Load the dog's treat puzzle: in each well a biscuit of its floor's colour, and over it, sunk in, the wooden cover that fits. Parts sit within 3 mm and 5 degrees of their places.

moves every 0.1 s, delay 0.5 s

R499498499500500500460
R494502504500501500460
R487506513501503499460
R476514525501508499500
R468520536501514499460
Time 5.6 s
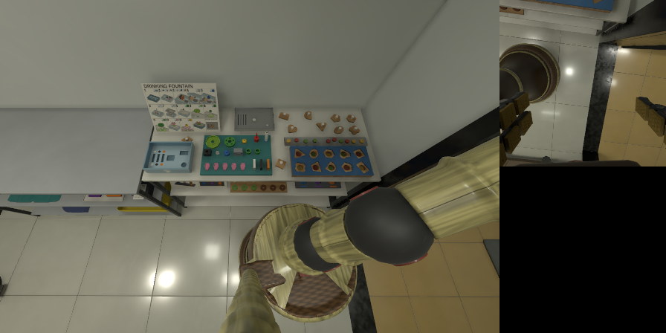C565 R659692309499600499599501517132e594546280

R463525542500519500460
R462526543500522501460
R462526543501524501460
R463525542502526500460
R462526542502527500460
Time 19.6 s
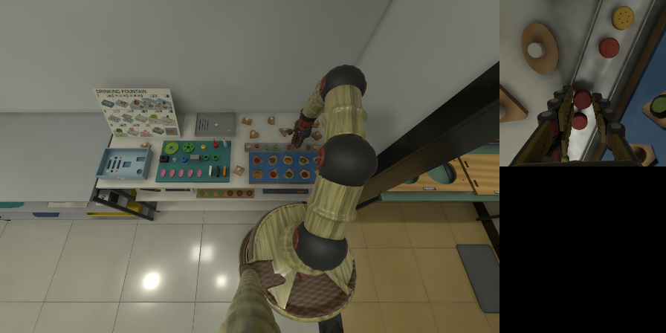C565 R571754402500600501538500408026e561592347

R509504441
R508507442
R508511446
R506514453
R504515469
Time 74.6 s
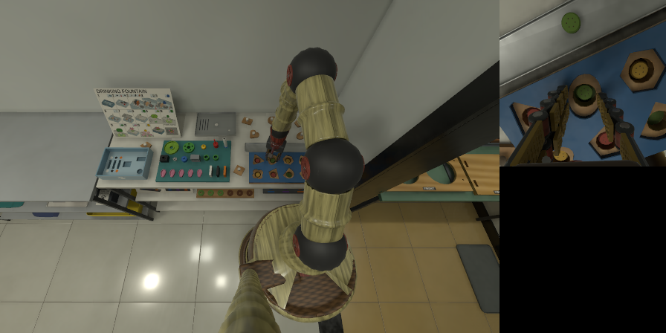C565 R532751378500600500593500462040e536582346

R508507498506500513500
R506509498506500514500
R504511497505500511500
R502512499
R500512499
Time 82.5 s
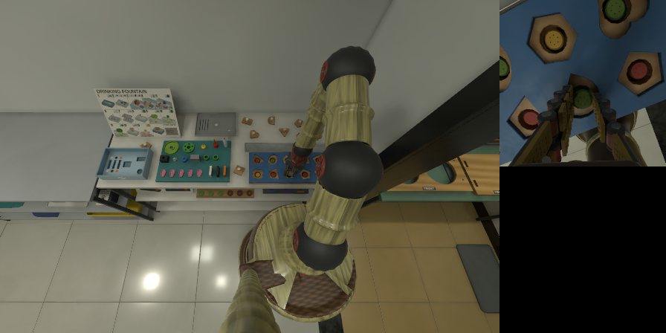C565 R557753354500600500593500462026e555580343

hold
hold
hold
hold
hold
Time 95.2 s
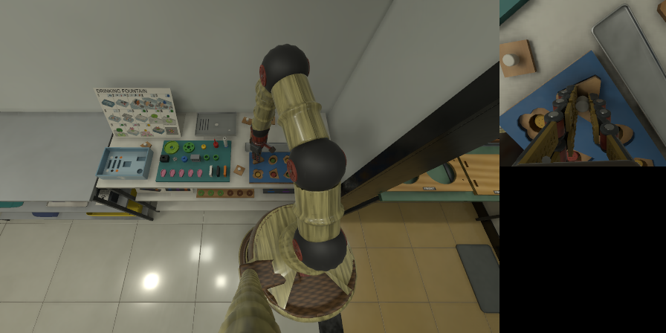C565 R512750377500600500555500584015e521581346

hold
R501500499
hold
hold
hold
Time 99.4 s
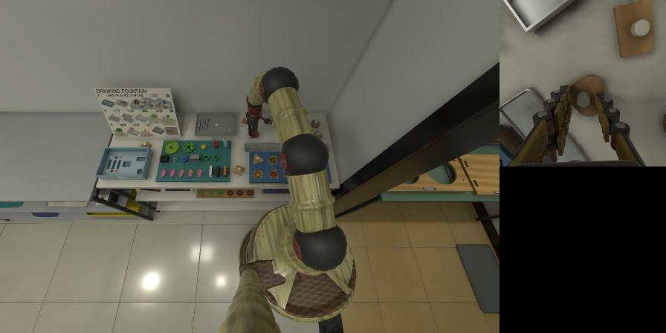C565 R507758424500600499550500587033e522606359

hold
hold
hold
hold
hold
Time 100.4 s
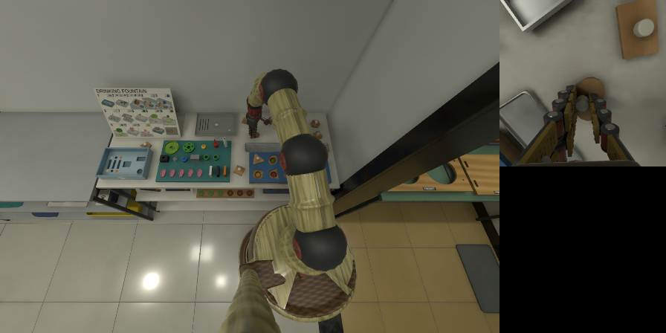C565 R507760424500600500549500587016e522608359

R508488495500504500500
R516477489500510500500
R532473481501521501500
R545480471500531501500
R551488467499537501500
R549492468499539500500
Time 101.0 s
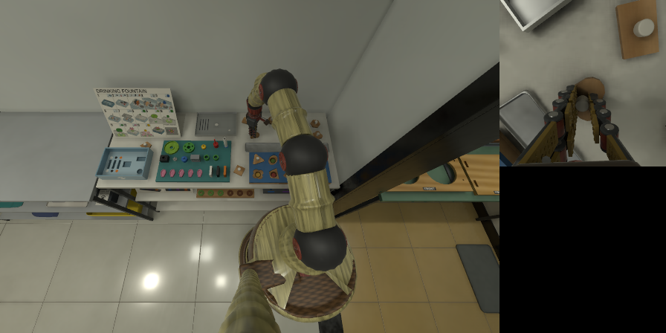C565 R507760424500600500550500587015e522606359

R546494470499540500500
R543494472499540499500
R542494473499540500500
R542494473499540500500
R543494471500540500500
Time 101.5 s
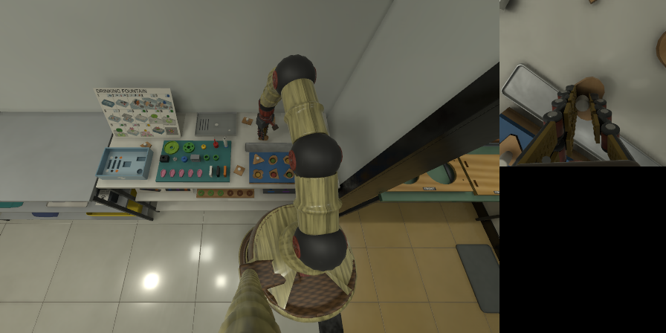C565 R525751412499600501584500555017e534591355

R543494472500540499500
R544494470499540500500
R545494470499539500500
R548493468500538500500
R549494467500537499500
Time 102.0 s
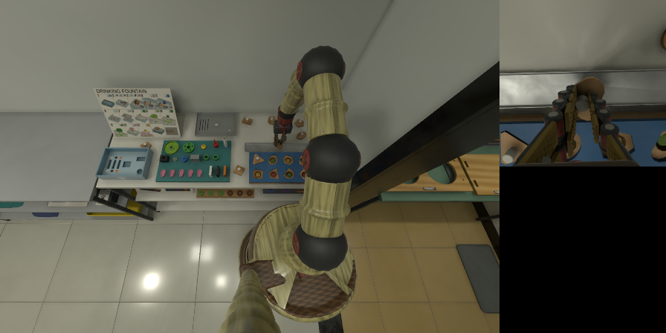C565 R547749398499600500599501487015e548584350

R541498472499529499500
R528502480499519500500
R513503490499509499500
R503501496500503499500
hold
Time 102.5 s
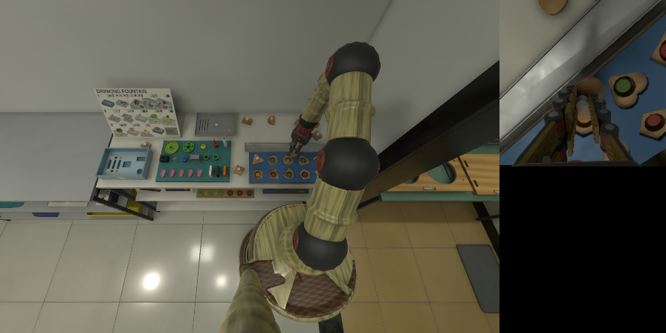C565 R570746383499600501568501427015e564578344

hold
R500498499
hold
hold
R499498499
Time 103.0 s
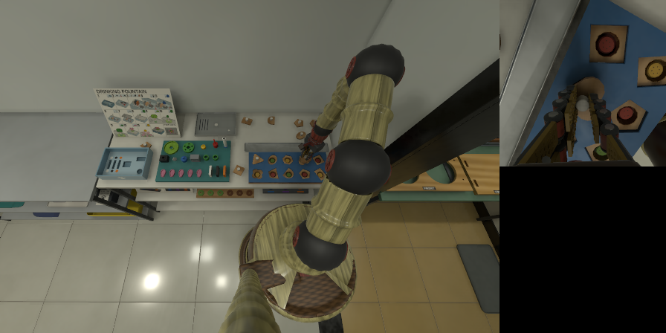C565 R579747377500600500549500413015e569579343

hold
hold
hold
R497502499500501500500
R496507499
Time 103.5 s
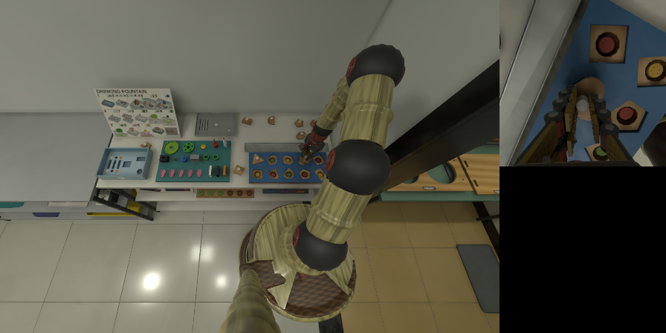C565 R579747377500600500549500413015e569579343

R496509499500501500500
R498507499
R499505499
R500505499
R500504499
R499503499500500500510
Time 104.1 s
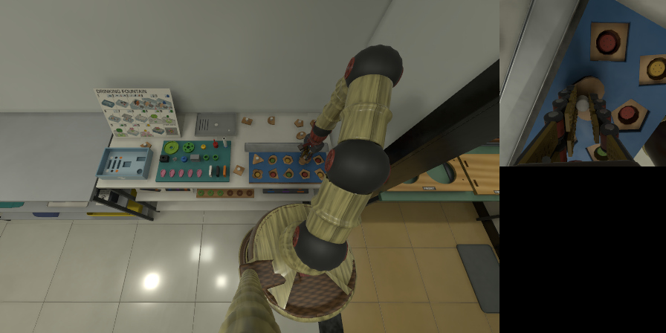C565 R579749377500600500548500412015e569581344

R499502499
hold
hold
hold
hold
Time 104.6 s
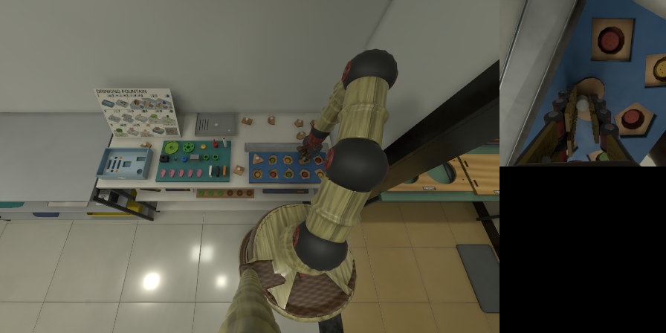C565 R578752377500600500548500412015e570583345

hold
hold
R500487499500500500508
R500475500
R500470505
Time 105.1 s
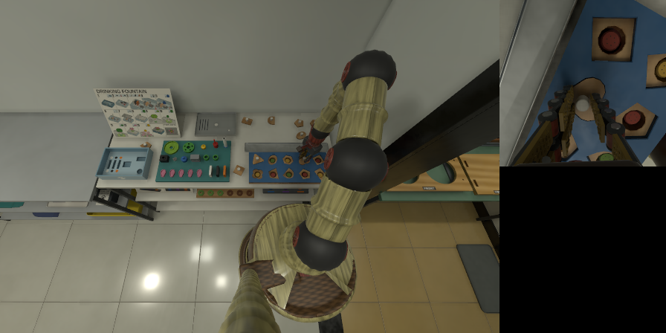C565 R578753377500600500548500412025e570584346

R499477511500499500500
R500488529500498500500
R501498547500497500500
R501503559500496500500
R501503562500495500500
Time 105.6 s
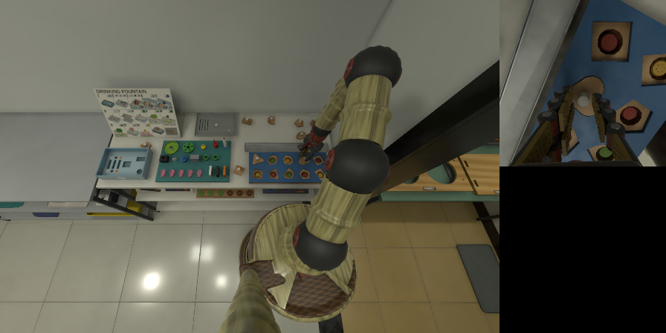C565 R579746378500600500548500412028e569578342

R502501561501495500500
R502501560501496500500
R501501560501496500500
R501502561501496500500
R501502561502496499500
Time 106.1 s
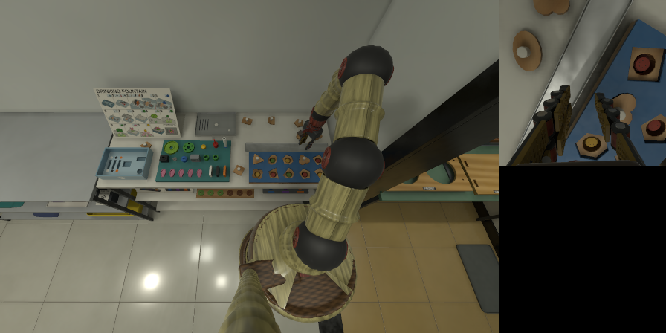C565 R579745401500600499553499415033e567585349

R501503558502496499500
R501504545
R501505530501498500500
R500503514
hold
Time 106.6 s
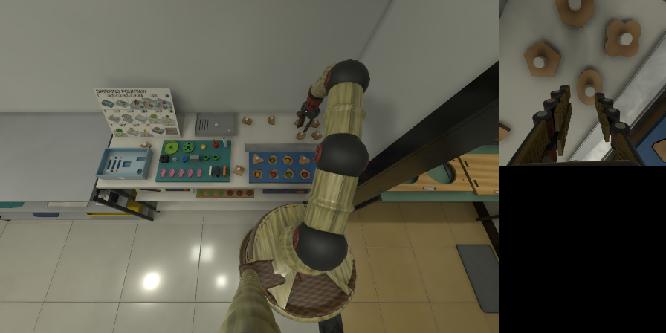C565 R580747429499600499558499419033e566598357

hold
hold
hold
hold
hold
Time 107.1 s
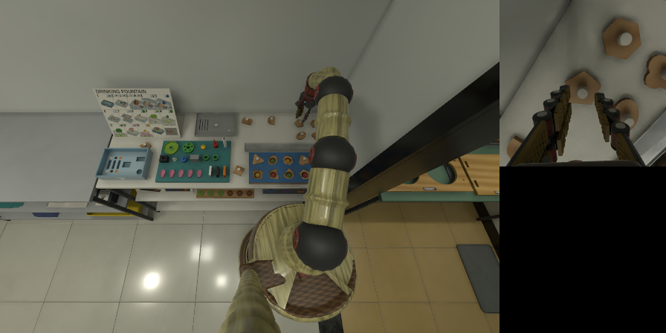C565 R581749446500600499561499421033e565617362

R499498499
hold
hold
R499512499
R499526499
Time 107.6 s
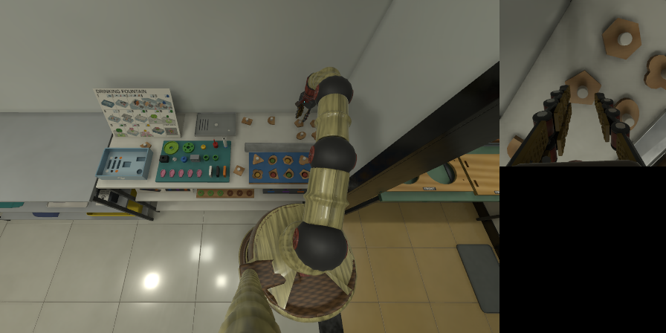C565 R581749446500600500561500421033e565616363

R499530498
R500519499
R499507499
hold
hold
R499499498500500500476
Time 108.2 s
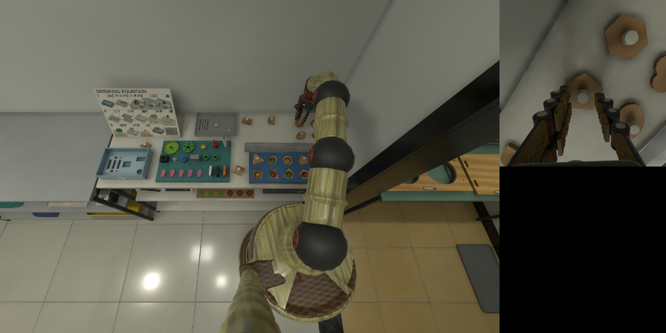C565 R581758446500600499561499421033e565624364

hold
Re500505503
hold
hold
hold
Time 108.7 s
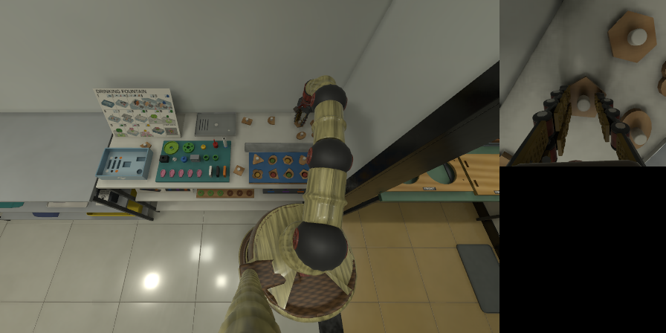C565 R581760447500600500561500421033e565626364

hold
hold
hold
hold
hold
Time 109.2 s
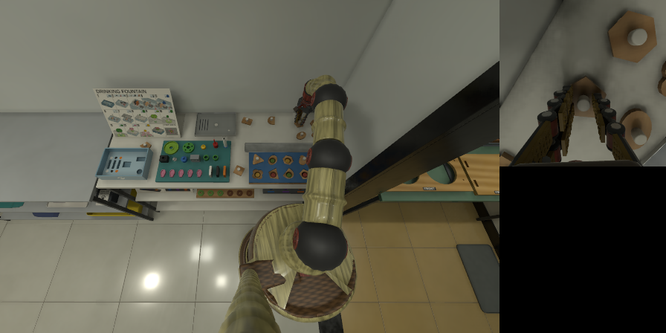C565 R581760447500600499561499421018e565625364

hold
hold
hold
hold
hold
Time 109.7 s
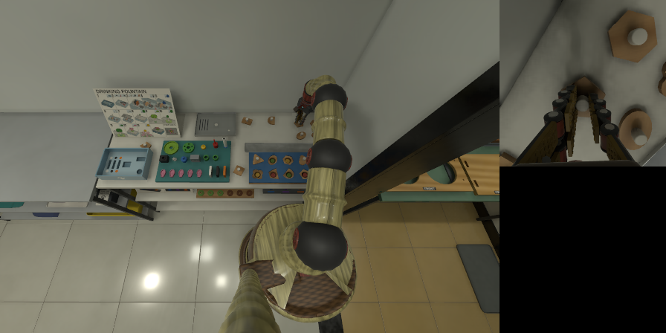C565 R581760446500600499561500421015e565625364

R499497498
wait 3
R499486494
R499473489
R499463478501501500500
R499465463
R499472450
R498480441
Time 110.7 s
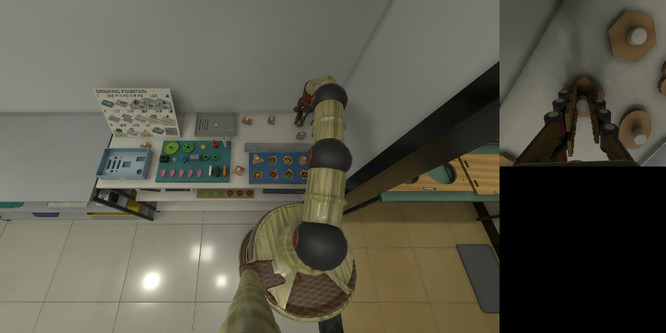C565 R580760446500600499561500421015e565623364

R497489436
R497493435498501500500
R498497435
R498498435499501500500
R498499434499501500500
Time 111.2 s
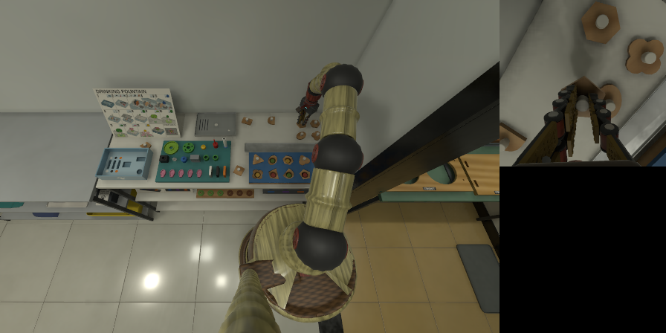C565 R580745430500600501561501420015e566596356

R497498434
R497499433499501500500
R498499434
R498500434
R498501438499501500500
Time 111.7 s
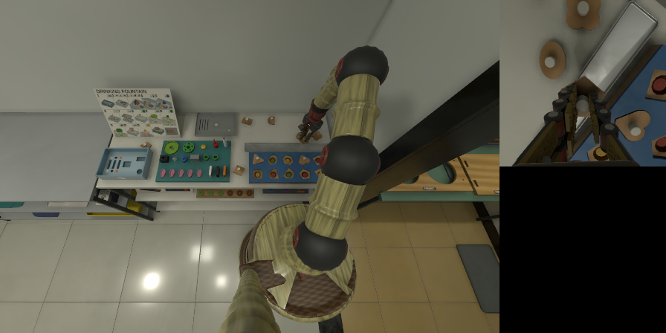C565 R579743398500600501560501420015e567580346

R497507451
R498511468
R499510485
hold
hold
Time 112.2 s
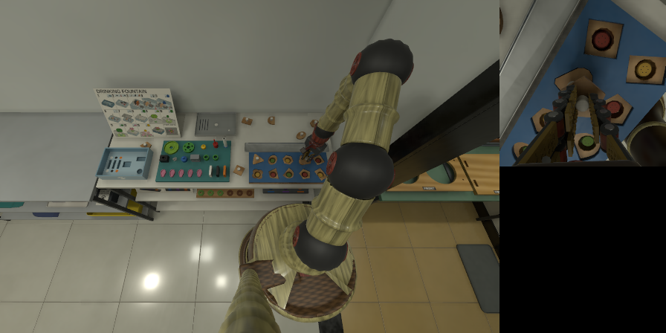C565 R579743366500600501559501419015e571572337

hold
hold
R499502498
R499506498
R499508499
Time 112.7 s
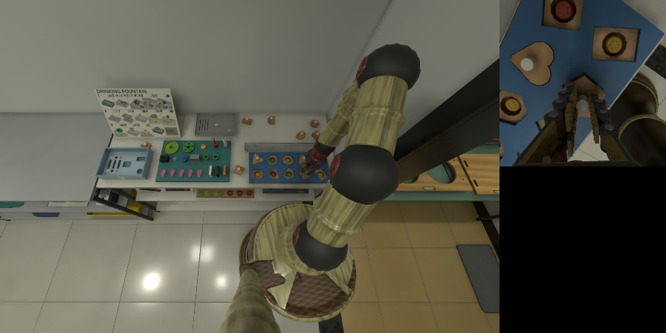C565 R578747355500600500558500418015e572574337

R499507500
R499506500
R499505499
R499504498
R499504498500500500510
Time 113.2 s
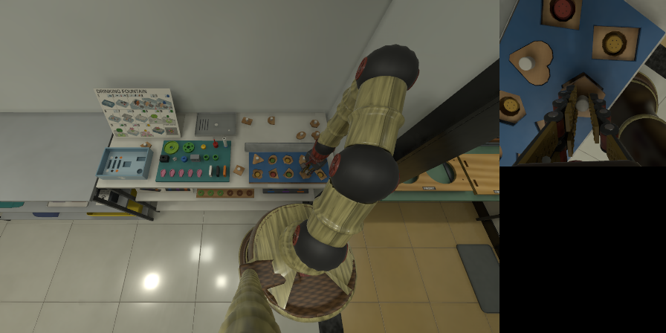C565 R578748354500600500558500418015e572576338

hold
R499500499
R499499499
hold
hold
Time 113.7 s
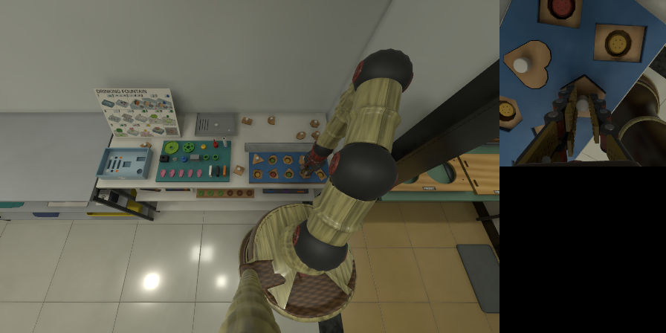C565 R578752354500600500558500419015e573580340

hold
hold
R500486499500500500508
R500473500
R503470506
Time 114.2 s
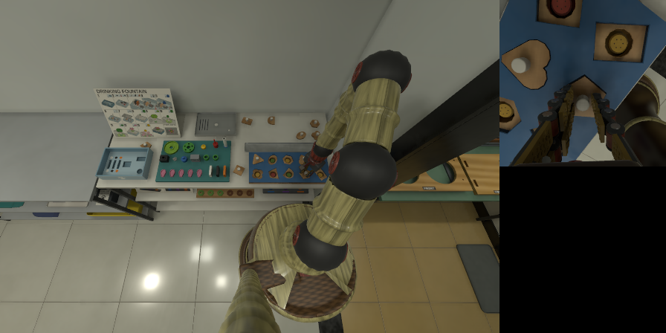C565 R578753355500600500558500419025e573580340

R505478513
R513490531
R519498548500499500500
R524503558
R524502560
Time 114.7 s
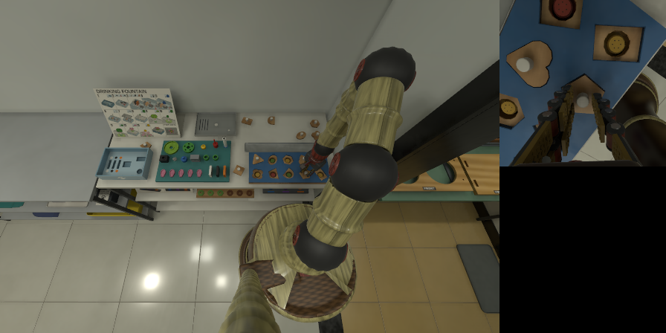C565 R578748354500600500558500419025e572575337

R524501559501499500500
R524501558
R524502558501499499500
R524502558501499499500
R524502559501499500500
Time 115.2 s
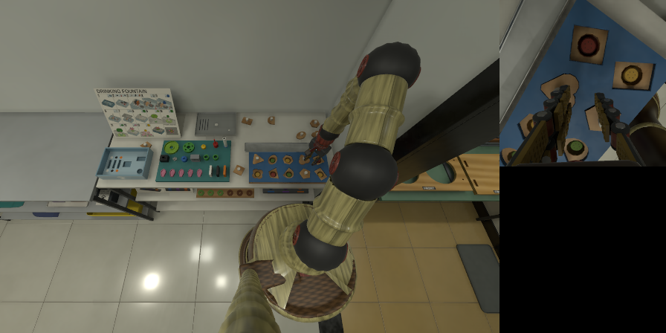C565 R587744375500600499559499419033e574578341

R523502556501499500500
R518504545
R512505531
R506503514
hold
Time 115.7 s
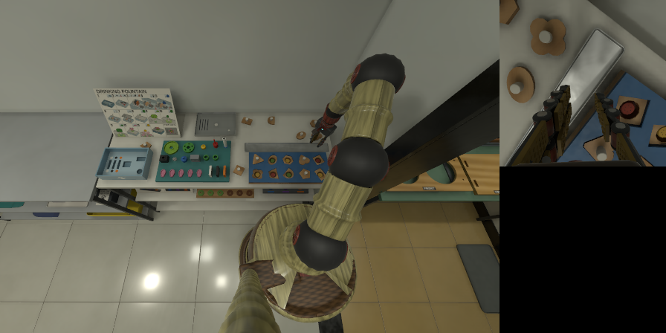C565 R599746405500600499560499420033e579592350

R499498498
hold
hold
hold
hold
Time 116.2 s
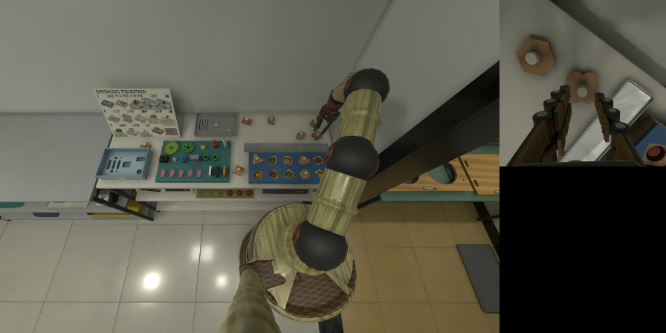C565 R606749422500600499561499421033e580603354

R499498500
hold
hold
hold
R500508498
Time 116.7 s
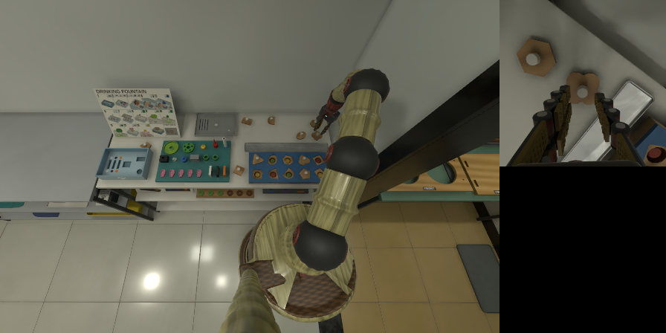C565 R606749423500600500561500421033e580603354

R500517498
R499522497
R499518500
R499514499
R499509499
R499504498
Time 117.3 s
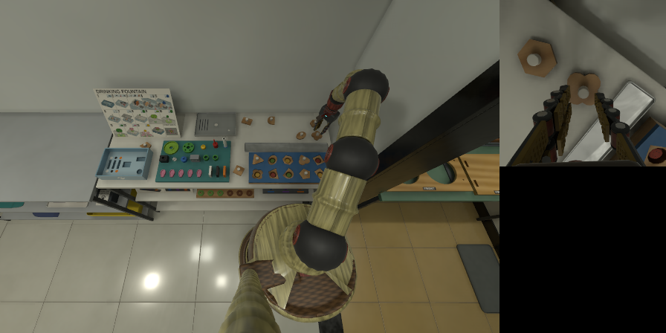C565 R606751423500600500561500421033e581606355

hold
hold
R499500499500499500476
hold
hold
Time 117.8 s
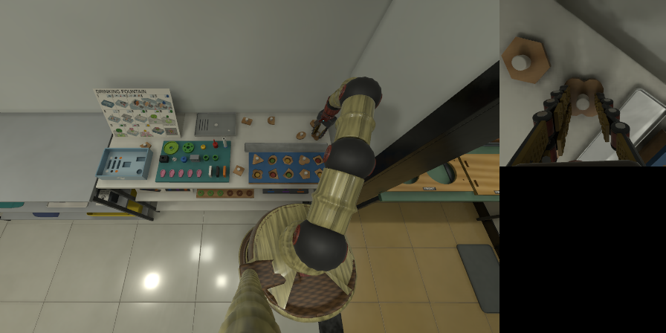C565 R606760423500600499561500421033e581612356

hold
hold
hold
hold
hold
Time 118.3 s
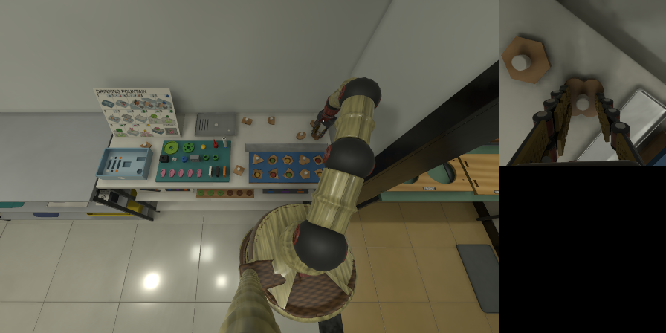C565 R606760423500600499561500421033e581612357

hold
hold
hold
hold
R495486495501499500500
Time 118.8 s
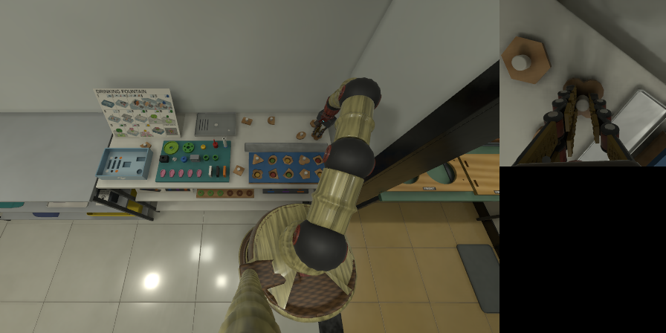C565 R606760423500600499561500421016e581612356

R487475489501497500500
R473468480501494500500
R459475469499491500500
R449484463499489500500
R445491462499487500500
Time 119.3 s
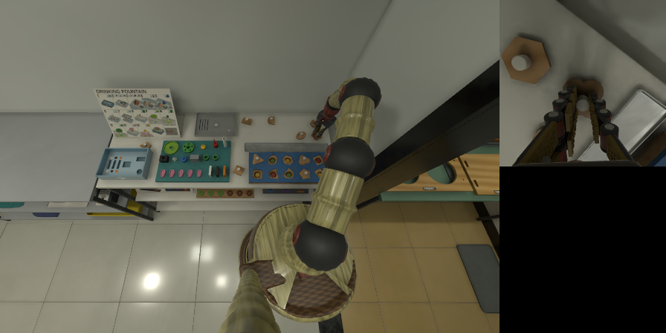C565 R605759422500600500562500421015e581611356

R444496461499486500500
R445497460499485500500
R445497459499484501500
R444497459499483501500
R444497459499483501500
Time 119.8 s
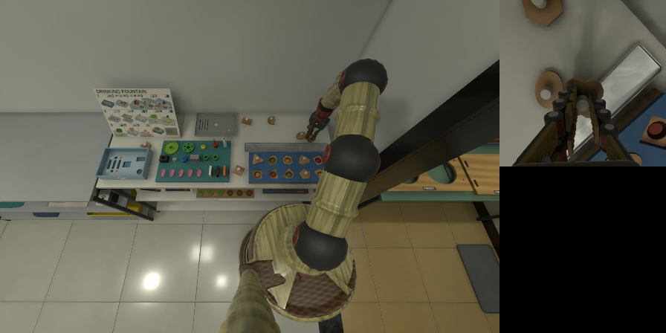C565 R588749410500600501572500430015e573594352

R443497459499483501500
R444497460500483501500
R444497460500484500500
R444497459500485500500
R444497460499485501500
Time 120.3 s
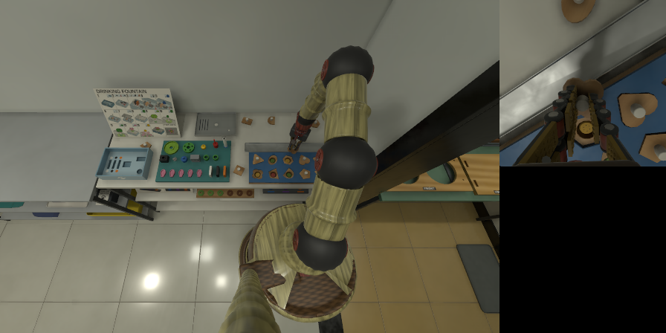C565 R558748388501600500589500455015e554582347

R445497460499486501500
R447498461499488501500
R456498467500491501500
R468499476500494501500
R484500487499497501500
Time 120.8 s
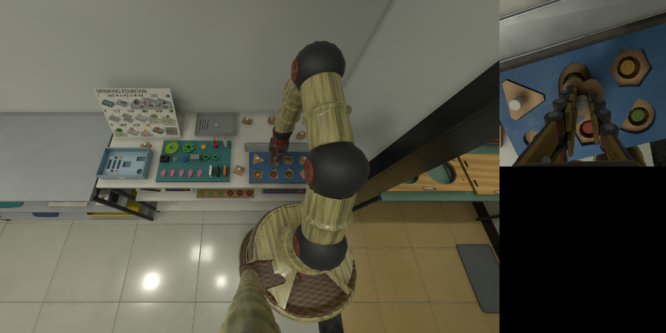C565 R531747368501600501598499482015e534576341

hold
R500499501
R501498501
hold
hold
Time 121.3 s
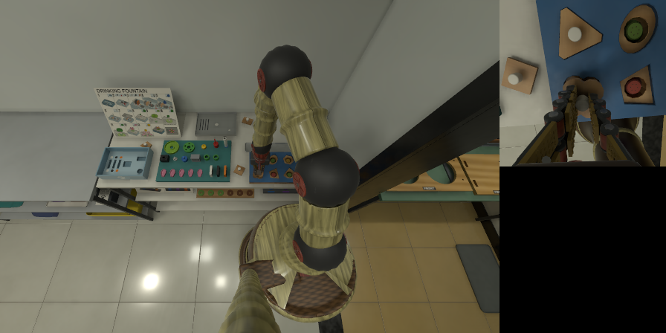C565 R512747354501600500600499496015e518574336

hold
R502498500
hold
hold
hold
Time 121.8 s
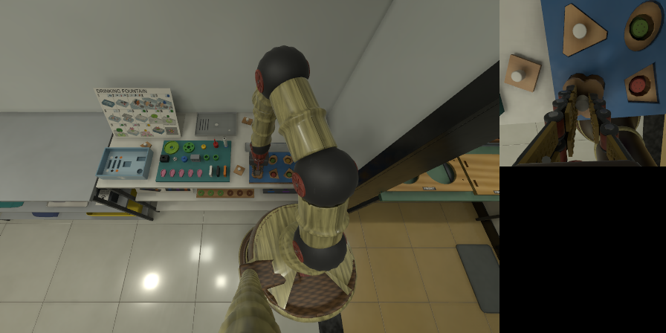C565 R511747354500600500600500496015e518574335

R503503498
R504507498
R504508499
R502507500
R502506499
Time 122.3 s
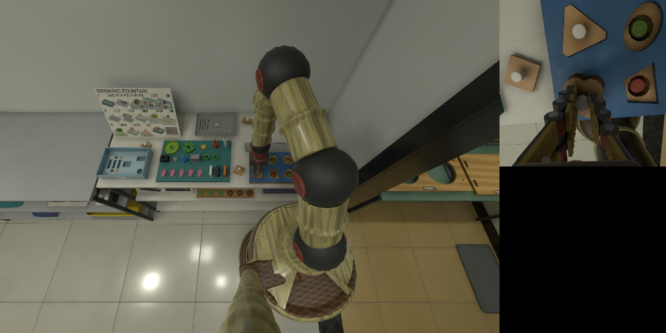C565 R512747354500600500600500496015e518574336

R501505498
R501504499
R501504498500500500510
R501504498
hold
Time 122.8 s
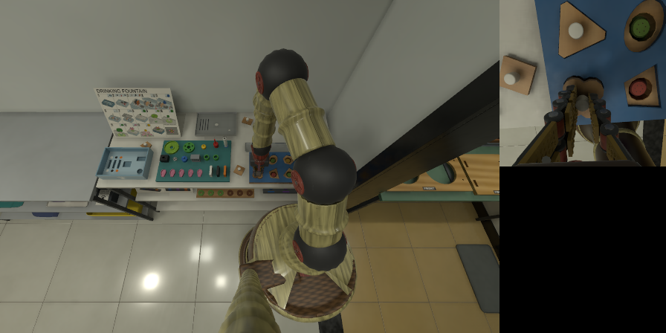C565 R513751354500600500600500496015e518578338

hold
hold
hold
hold
hold
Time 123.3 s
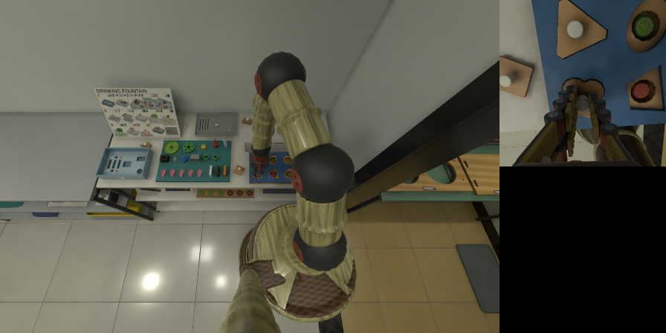C565 R513753354500600500600500496015e518580339

R501488499501500500508
R500477499
R496470501
R489475502499499500500
R474487508499498500500
